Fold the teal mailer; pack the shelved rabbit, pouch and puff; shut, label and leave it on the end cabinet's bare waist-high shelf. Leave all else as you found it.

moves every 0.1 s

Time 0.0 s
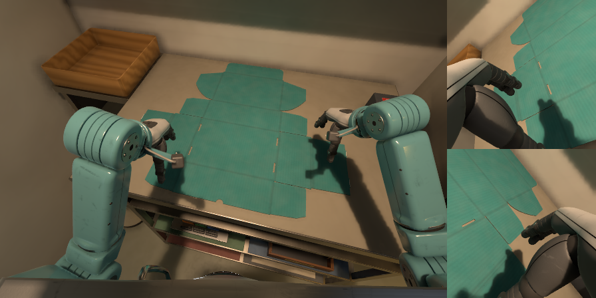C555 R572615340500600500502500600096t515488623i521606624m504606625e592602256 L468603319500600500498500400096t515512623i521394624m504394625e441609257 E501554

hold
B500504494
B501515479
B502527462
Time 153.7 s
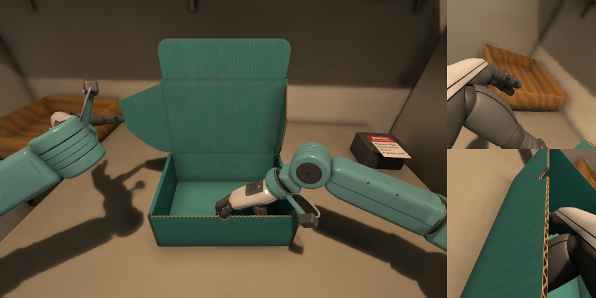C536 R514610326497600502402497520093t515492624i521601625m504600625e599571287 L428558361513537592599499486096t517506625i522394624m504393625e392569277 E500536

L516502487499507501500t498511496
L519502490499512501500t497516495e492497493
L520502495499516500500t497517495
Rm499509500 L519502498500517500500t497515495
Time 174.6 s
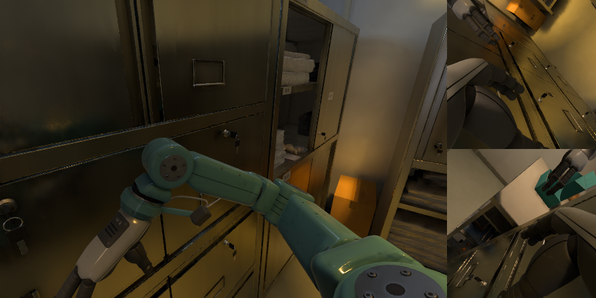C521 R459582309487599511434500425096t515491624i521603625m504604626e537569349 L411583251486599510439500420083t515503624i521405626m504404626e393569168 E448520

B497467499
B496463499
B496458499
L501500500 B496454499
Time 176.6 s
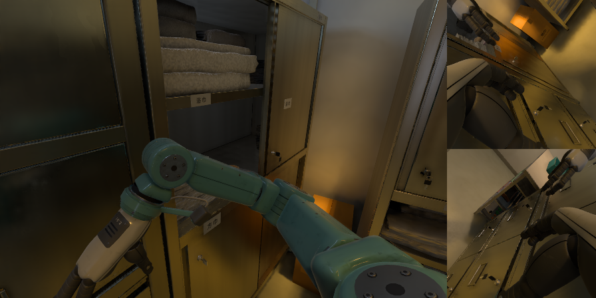C521 R459582309487599511434499425096t515491624i521603625m504604626e536569348 L411583251486599510439500420083t515503624i521405626m504404626e391569167 E448520

B494436498
B494438499
B494442499
B495445498
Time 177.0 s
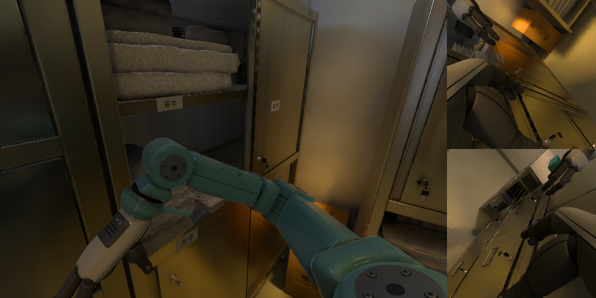C521 R459582309487599511434499425096t515491624i521603625m504604626e536569348 L411583251486599510439499420083t515503624i521405626m504404626e391569167 E448520

B496449498
B496453499
B496458499
B496463499
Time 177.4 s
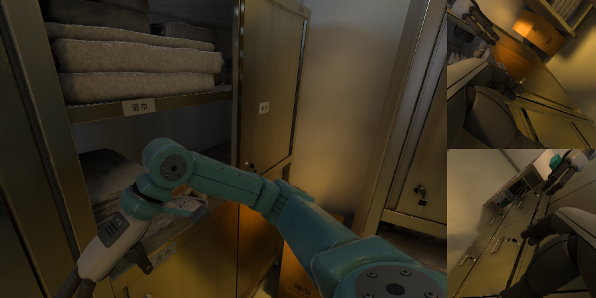C521 R459582309487599511434499425096t515491624i521603625m504604626e536569348 L411583251486599510439499420083t515503624i521405626m504404626e391569167 E448520

B497468499
B497473499
B498478499
B499483500
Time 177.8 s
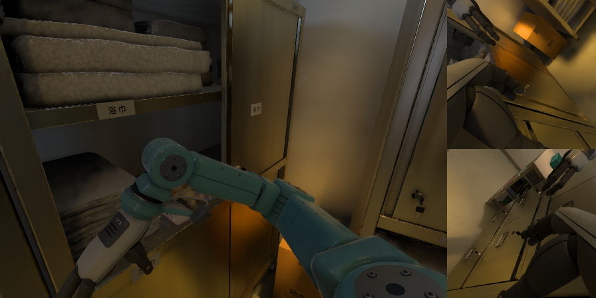C521 R459582309487599511434499425096t515491624i521603625m504604626e536569348 L411583251486599510439499420083t515503624i521405626m504404626e392569168 E448520

B499489500
B499494500
B500496500
B502492500
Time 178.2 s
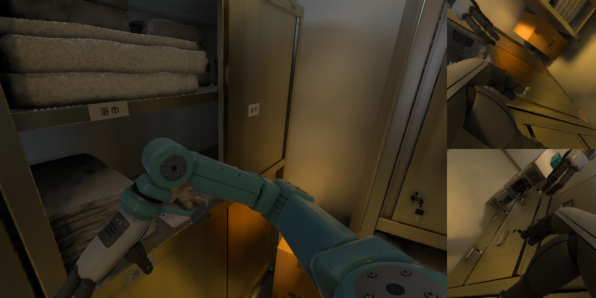C521 R459582309487599511434499425096t515491624i521603625m504604626e536569348 L411583251486599510439500420083t515503624i521405626m504404626e392569167 E448520

B504483500
B506473500
B508464499
B509457499
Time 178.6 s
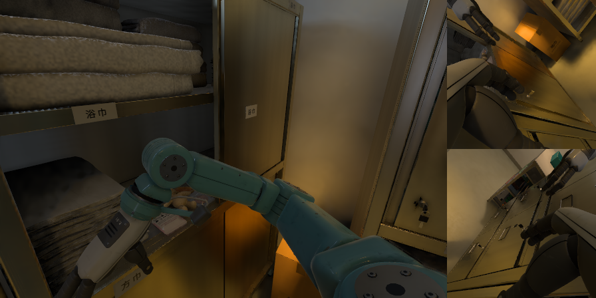C520 R459582309487599511434500425096t515491624i521603625m504604626e536569348 L411583251486599510439500420083t515503624i521405626m504404626e392569167 E448520

B510451500
B511446500
B513441500
B514438500
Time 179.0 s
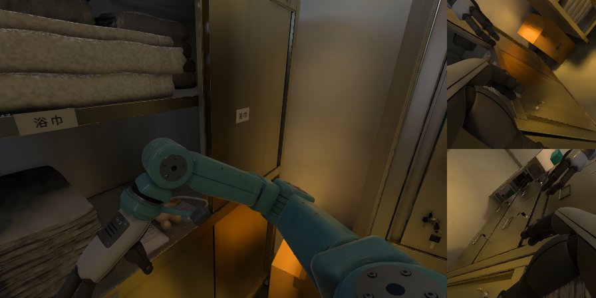C520 R459582309487599511434500425096t515491624i521603625m504604626e536569348 L411583251486599510439500420083t515503624i521405626m504404626e392569167 E448520

B514435499
B514434499
B514434500
B514435500
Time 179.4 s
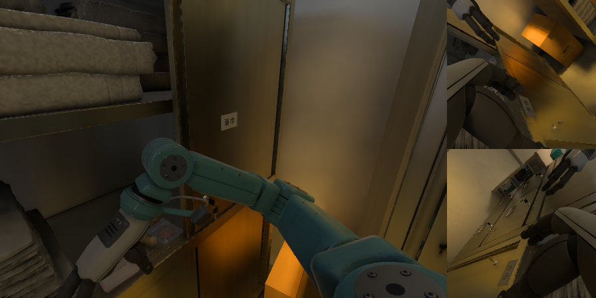C521 R459582309487599511434499425096t515491624i521603625m504604626e536569348 L411583251486599510439500420083t515503624i521405626m504404626e392569167 E448520

B513437499
B513440499
B512445500
B511451500
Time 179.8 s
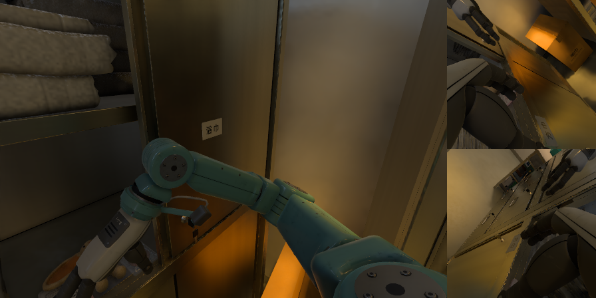C521 R459582309487599511434499425096t515491624i521603625m504604626e537569350 L411583251486599510439499420083t515503624i521405626m504404626e393569170 E448520

B509457500
B507464500
B506472500
B505480500
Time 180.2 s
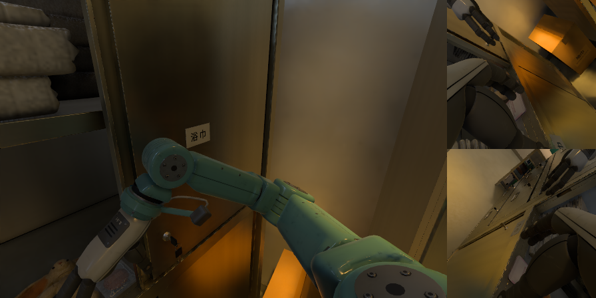C521 R459582309487599511434499425096t515491624i521603625m504604626e535569348 L411583251486599510439499420083t515503624i521405626m504404626e391569167 E448520

B503489500
hold
hold
hold
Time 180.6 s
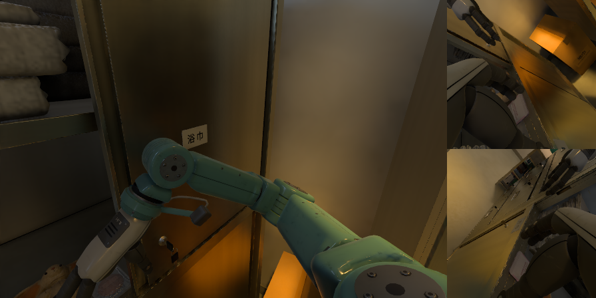C521 R459582309487599511434499425096t515491624i521603625m504604626e536569348 L411583251486599510439499420083t515503624i521405626m504404626e392569167 E448520

hold
hold
E505501
E525505
